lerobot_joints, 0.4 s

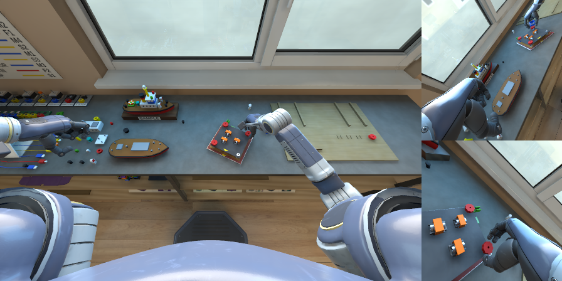R joints 56 42 -81 100 26 -71 28, 517 -185 59, 0 -1 -100, 99 12 -1, 33, tips 14 23 125, 24 71 125, 6 71 125, -10 40 61, -21 40 56. L joints 102 64 -59 106 91 -94 -31, 344 420 232, 0 -1 -100, -88 48 0, 21, tips 17 -22 107, 17 -72 108, 6 -43 74, -10 -40 66, -21 -39 60. Torso joints 565. Base. Head 0 57. Camera 101 1 633, 54 0 -84, 0 -100 0
{"right_j1.pos": 55.8, "right_j2.pos": 42.3, "right_j3.pos": -80.7, "right_j4.pos": 100.3, "right_j5.pos": 25.9, "right_j6.pos": -71.2, "right_j7.pos": 28.1, "right_grip.pos": 35, "right_thumb_x.pos": 14.3, "right_thumb_y.pos": 22.7, "right_thumb_z.pos": 124.6, "right_index_x.pos": 23.6, "right_index_y.pos": 70.8, "right_index_z.pos": 125.0, "right_middle_x.pos": 6.1, "right_middle_y.pos": 71.0, "right_middle_z.pos": 125.0, "right_ring_x.pos": -10.0, "right_ring_y.pos": 39.8, "right_ring_z.pos": 61.5, "right_little_x.pos": -21.4, "right_little_y.pos": 39.5, "right_little_z.pos": 56.3, "left_j1.pos": 102.2, "left_j2.pos": 63.7, "left_j3.pos": -59.0, "left_j4.pos": 106.2, "left_j5.pos": 91.5, "left_j6.pos": -93.7, "left_j7.pos": -31.1, "left_grip.pos": 21, "left_thumb_x.pos": 17.0, "left_thumb_y.pos": -22.2, "left_thumb_z.pos": 106.6, "left_index_x.pos": 16.7, "left_index_y.pos": -72.0, "left_index_z.pos": 107.5, "left_middle_x.pos": 6.1, "left_middle_y.pos": -43.4, "left_middle_z.pos": 74.2, "left_ring_x.pos": -9.7, "left_ring_y.pos": -40.2, "left_ring_z.pos": 66.3, "left_little_x.pos": -21.4, "left_little_y.pos": -39.1, "left_little_z.pos": 59.7, "t1.pos": 565.4, "forward.pos": 0.0, "left.pos": 0.0, "turn_left.pos": 0.0, "pan.pos": 0.0, "tilt.pos": 57.3}

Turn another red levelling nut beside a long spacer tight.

{"right_j1.pos": 56.9, "right_j2.pos": 54.2, "right_j3.pos": -80.6, "right_j4.pos": 86.1, "right_j5.pos": 72.3, "right_j6.pos": -63.3, "right_j7.pos": -32.5, "right_grip.pos": 35, "right_thumb_x.pos": 14.4, "right_thumb_y.pos": 22.5, "right_thumb_z.pos": 124.6, "right_index_x.pos": 23.6, "right_index_y.pos": 70.9, "right_index_z.pos": 125.0, "right_middle_x.pos": 6.1, "right_middle_y.pos": 70.8, "right_middle_z.pos": 124.9, "right_ring_x.pos": -9.9, "right_ring_y.pos": 40.4, "right_ring_z.pos": 65.9, "right_little_x.pos": -21.7, "right_little_y.pos": 40.1, "right_little_z.pos": 57.7, "left_j1.pos": 102.2, "left_j2.pos": 63.7, "left_j3.pos": -59.1, "left_j4.pos": 106.1, "left_j5.pos": 91.4, "left_j6.pos": -93.7, "left_j7.pos": -31.1, "left_grip.pos": 22, "left_thumb_x.pos": 17.3, "left_thumb_y.pos": -22.5, "left_thumb_z.pos": 106.7, "left_index_x.pos": 16.7, "left_index_y.pos": -72.1, "left_index_z.pos": 107.6, "left_middle_x.pos": 6.1, "left_middle_y.pos": -43.2, "left_middle_z.pos": 74.7, "left_ring_x.pos": -9.8, "left_ring_y.pos": -40.5, "left_ring_z.pos": 66.7, "left_little_x.pos": -21.1, "left_little_y.pos": -38.4, "left_little_z.pos": 58.9, "t1.pos": 565.5, "forward.pos": 0.0, "left.pos": 0.0, "turn_left.pos": 0.0, "pan.pos": 0.0, "tilt.pos": 57.3}
